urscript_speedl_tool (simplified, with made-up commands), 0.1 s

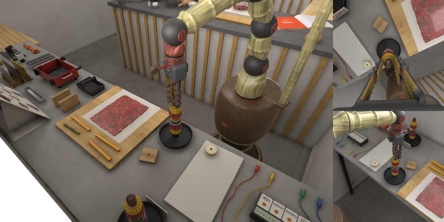R 15 531 634, 0 100 0, -45 0 89, 35. Base. Camera 759, -3 68 73, 100 4 0

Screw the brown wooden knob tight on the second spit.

speedl(in_tool([0.000, 0.000, 0.000, 0.00, 0.00, 0.00]), a=5)
rq_move(255)
set_base([0.000, 0.000, 0.00])
